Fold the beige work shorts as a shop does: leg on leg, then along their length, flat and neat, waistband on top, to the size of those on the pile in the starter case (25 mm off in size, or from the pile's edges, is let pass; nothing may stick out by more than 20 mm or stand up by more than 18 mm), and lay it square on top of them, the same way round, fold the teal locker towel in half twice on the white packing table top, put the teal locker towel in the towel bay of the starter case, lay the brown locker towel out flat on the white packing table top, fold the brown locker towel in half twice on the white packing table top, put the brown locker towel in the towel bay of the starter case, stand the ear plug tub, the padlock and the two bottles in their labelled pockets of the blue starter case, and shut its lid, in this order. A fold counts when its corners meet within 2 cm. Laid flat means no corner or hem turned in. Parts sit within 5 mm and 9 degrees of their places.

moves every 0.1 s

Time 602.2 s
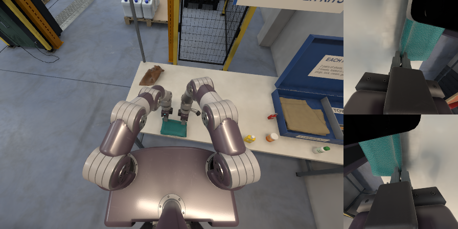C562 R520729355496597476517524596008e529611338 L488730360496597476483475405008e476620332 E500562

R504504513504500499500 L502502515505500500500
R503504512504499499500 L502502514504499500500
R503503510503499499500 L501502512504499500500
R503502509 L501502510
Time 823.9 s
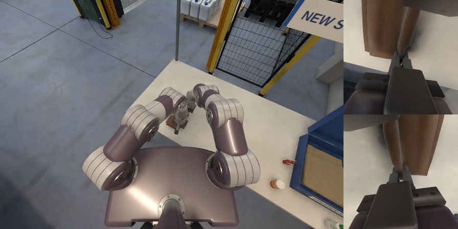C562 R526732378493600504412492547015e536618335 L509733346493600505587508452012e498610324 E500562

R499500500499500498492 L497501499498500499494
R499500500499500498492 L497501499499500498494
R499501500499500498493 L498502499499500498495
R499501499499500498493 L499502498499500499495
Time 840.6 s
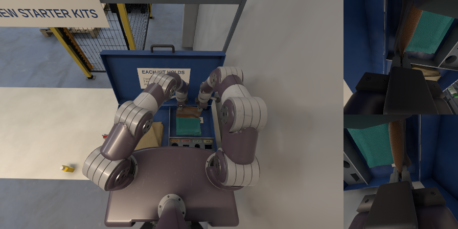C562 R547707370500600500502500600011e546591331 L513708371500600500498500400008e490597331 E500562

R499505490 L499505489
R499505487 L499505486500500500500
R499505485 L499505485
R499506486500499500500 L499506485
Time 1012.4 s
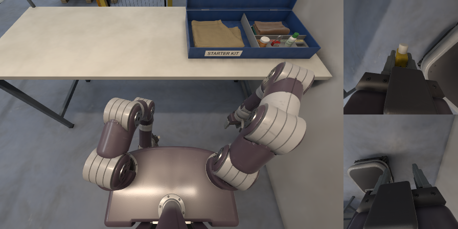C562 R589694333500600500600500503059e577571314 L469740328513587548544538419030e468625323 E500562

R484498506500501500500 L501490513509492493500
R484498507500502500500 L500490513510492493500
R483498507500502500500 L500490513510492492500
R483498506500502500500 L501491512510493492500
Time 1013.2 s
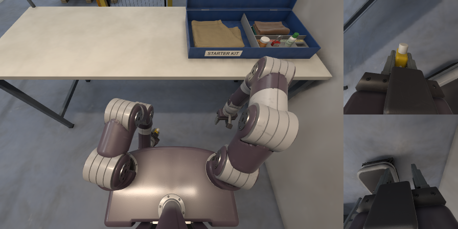C562 R575693340500600499600500498056e566570318 L470732339517566573571543444030e466629321 E500562

R482498506 L501490512508494491500
R482498505501501500500 L501491511508495491500
R482498505501502500500 L501490510508495491500
R481498505500502500500 L501490510508495491500
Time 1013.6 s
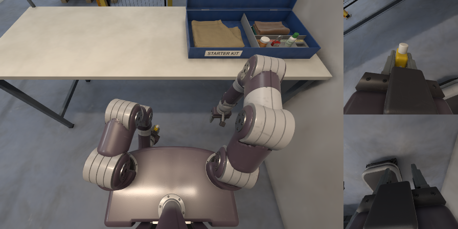C562 R567693342500600500600500495056e561570320 L470728344519554582581539455030e465632320 E500562

R481498504500502500497 L501491510508495491500
R482498504500502501497 L501491510508496491500
R482498504 L501490510508497491500
R482499504500501500500 L501491509508497491500
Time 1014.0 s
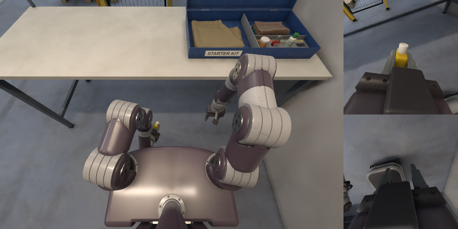C562 R559692344500600500600500492053e555570321 L471724349520542589588532465030e464635318 E500562

R482499503 L500491509508497491500
R482498503501502500500 L500491508507497492500
R482498503 L501491508507497492500
R483499502500501501500 L501491507507498492500
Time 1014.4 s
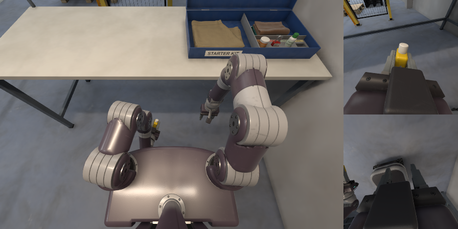C562 R551692346501600500600499490053e549569322 L471721353521529593593523472030e464638317 E500562

R484499502500501501500 L501491507506498492500
R484498502500501500500 L501492507506498492500
R485498501500502500497 L501493507506499493500
R485499500 L501493506506499493500
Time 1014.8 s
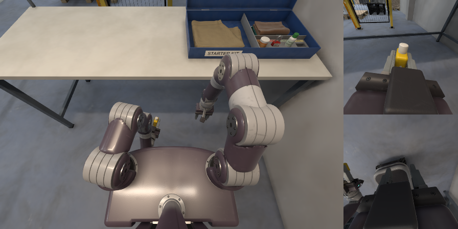C562 R544692347500600500599500488050e544569322 L472718357521518596596514476030e464641316 E500562

R486499501500501500500 L501493505506499493500
R487499501500501500500 L501493505505499494500
R487499500 L500493505505500494500
R488499499500501501500 L500493505505500494500
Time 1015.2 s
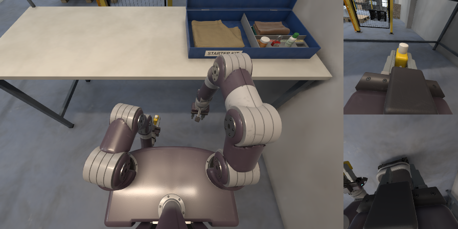C562 R538692348501600500599499487050e540570322 L472715359521508597597507478030e463643315 E500562

R488499499 L501495504504500495500
R490499500500501500500 L501495503504500496500
R491499500 L500495503504500496500
R495500499 L500497502
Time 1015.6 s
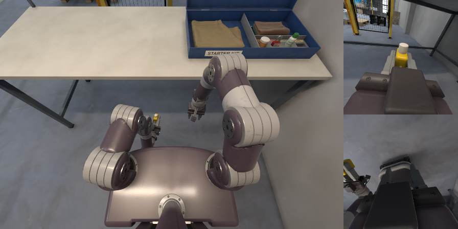C562 R533692348500600500599500485050e537570322 L473713361521501598598501479030e463645315 E500562

R498500499
hold
L500499499
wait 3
R501499500
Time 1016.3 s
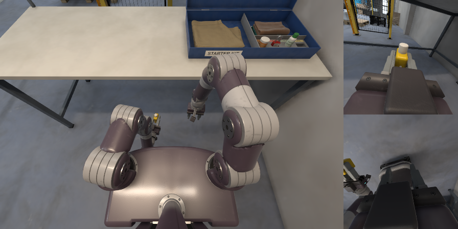C562 R533692348500600500599500485050e537570322 L473713361521500598598500479030e463645315 E500562

hold
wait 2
R500498499
R500496499e500498498 L500496500e501497500
R500493499e500495498 L500492500e501493500
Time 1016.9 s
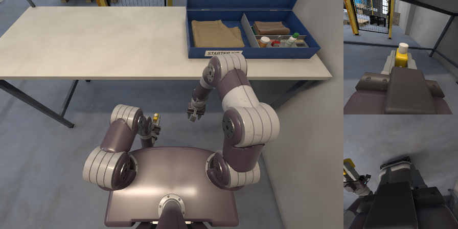C562 R533691348500600500599500485050e537569322 L473713361521500598598500479030e463645315 E500562

R500490499e500491499 L500489499e501490501
R500486500e500488499 L500487499e501488501
R500484500e500486499 L500485499e501486501
R500484500e500485499 L500483499e501484501
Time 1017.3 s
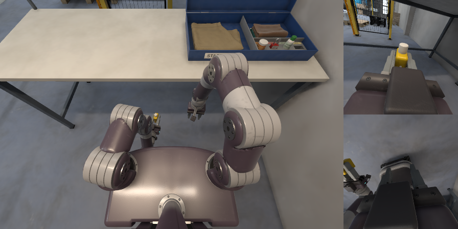C562 R533690348500600500599500485050e537569321 L473712361521500598598500479030e463644315 E500562

R500485499e500486500 L500484500e500485501
R500485499e500486500 L500485500e500486500
R500486500e499487501 L500486500e500487499
R500485500e499486500 L500485500e500486500
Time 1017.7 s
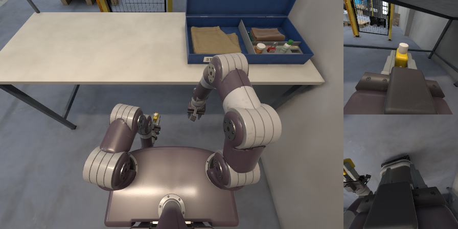C562 R533690348500600500599500485050e537569321 L473712361521500598598500479030e463644315 E500562

R500486499e499487500 L500486499e500487500
R500486499e500487500 L500485499e500486500
R500487499e499487501 L500486499e500487500
R500486499e500486500 L500485500e500486500
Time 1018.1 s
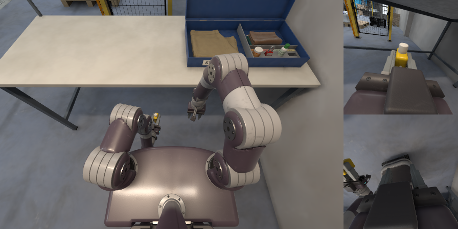C562 R533690348500600500599500485050e537569321 L473712361521500598598501479030e463644315 E500562

R500486499e500487500 L500486500e500487500
R500486500e500487500 L500486499e500487500
R500486500e500487500 L500486499e500487500
R500486499e500487500 L500485500e500486500
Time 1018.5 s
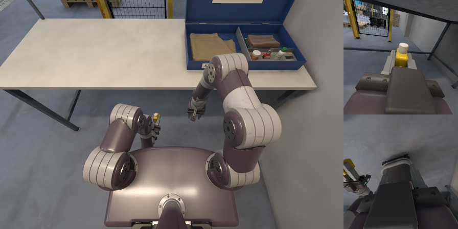C562 R533690348500600500599500485050e537569321 L473711361521500598598500479030e463644315 E500562

R500486499e499486500 L500485500e500486500
R500485499e499486500 L500485499e500487500
R500485499e500486500 L500485499e501487501
R500487499e499487501 L500487499e500488500
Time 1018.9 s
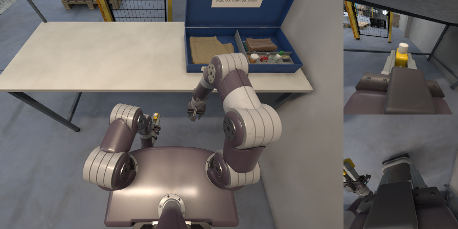C562 R533690348500600500599500485050e537568321 L473711361521500598598501479030e463644316 E500562

R500486500e499487501 L500486500e500487500
R500485500e500486500 L499485499e500486500
R500486499e500487500 L500486499e500487500
R500488499e499488500 L500487499e501488500
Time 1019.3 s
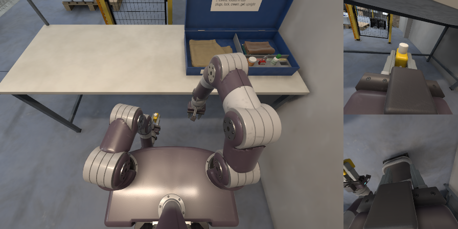C562 R533690348500600500599500485050e537569321 L473711361521500598598501479030e463644315 E500562

R500488499e499489500 L500487500e500488500
R500488499e500488500 L500487500e500488500
R500487499e500488500 L500488499e500489500
R500487499e500488500 L500488499e501489500
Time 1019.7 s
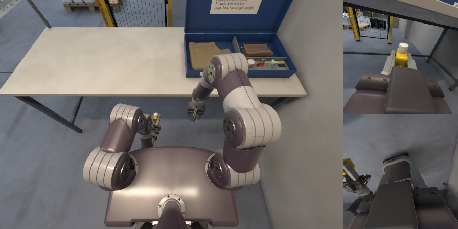C562 R533690348500600500599500485050e537569321 L473711361521500598598500479030e463644315 E500562

R500488500e499488500 L500487499e500488500
R500488499e499489500 L500487500e500488500
R500488499e500488500 L500488500e500489500
R500487499e500488500 L500487499e500488500
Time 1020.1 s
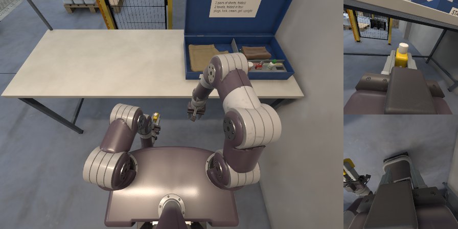C562 R533690348500600500599500485050e537568321 L473711361521500598598500479030e463644315 E500562

R500487499e500488500 L500487499e501488500
R500488499e499488500 L500487499e500488500
R500488499e499488501 L500487499e500488500
R500486500e500487500 L500485500e500487500
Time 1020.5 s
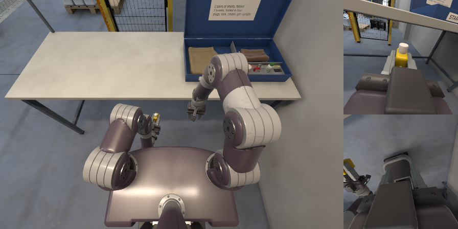C562 R533690348500600500599500485050e537569321 L473711361521500598598500479030e463644315 E500562

R500486500e500487499 L500486500e500487500
R500487499e500487500 L500487499e500488500
R500487499e499488501 L500488499e500489500
R500487499e499488500 L500487499e500488500
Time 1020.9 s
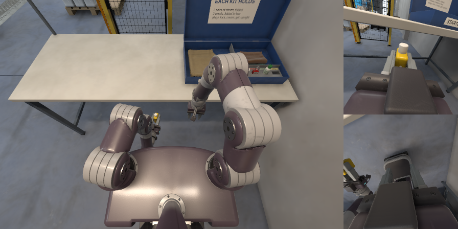C562 R533690348500600500599500485050e537568321 L473711361521500598598501479030e463644315 E500562

R500488499e500489500 L500487499e500488500
R500488499e500489500 L500487499e500488500
R500488499e500488500 L500488499e500489500
R500488499e499488500 L500488500e500489500
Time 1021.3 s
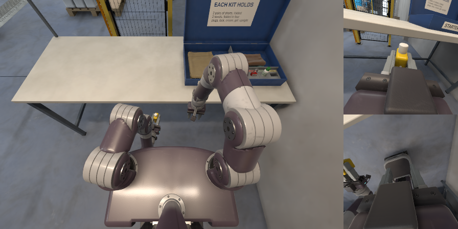C562 R533690348500600500599500485050e537568321 L473711361521500598598500479030e463644315 E500562

R500488499e499488500 L500488500e500489500
R500488499e500489500 L500488499e500489501
R500488499e500489500 L500488499e500489501
R500488499e500489500 L500487499e500489500
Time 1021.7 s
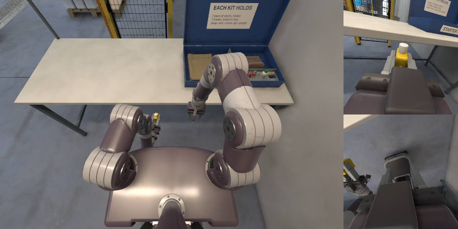C562 R533690348500600500599500485050e537568321 L473711361521500598598500479030e463643315 E500562

R500488499e499489500 L500488499e500489500
R500488499e499489500 L500488499e500489500
R500489499e499489500 L500488499e500489500
R500489500e500490501 L500488500e500489500
